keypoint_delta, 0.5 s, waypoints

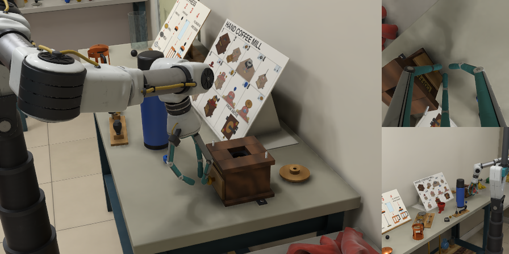R -8 691 1059, 18 98 5, -71 10 69, 21, tips 0 -17 199, 15 9 199, -15 8 199. Base. Camera 733, -2 46 89, 100 4 0

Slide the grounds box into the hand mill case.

R499498500505498496498499502t500499500i500500500m500500500 B500500500
